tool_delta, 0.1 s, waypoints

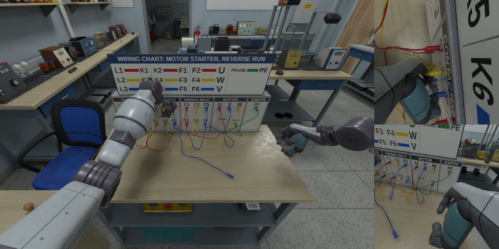R 403 502 479, -42 90 3, 8 0 100, 13, tips 24 35 133, 26 82 136, 9 54 92. L -79 525 809, 72 47 50, 52 -85 6, 0, tips 21 -44 133, 28 -68 137, 9 -56 80. Base. Head 0 38. Camera 1519, 0 62 79, 100 0 0

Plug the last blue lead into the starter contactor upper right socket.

R500500500500500500501i500500500m500500500 L499499497501498500500t504502499i499494497m499500508 B500500500 E499500
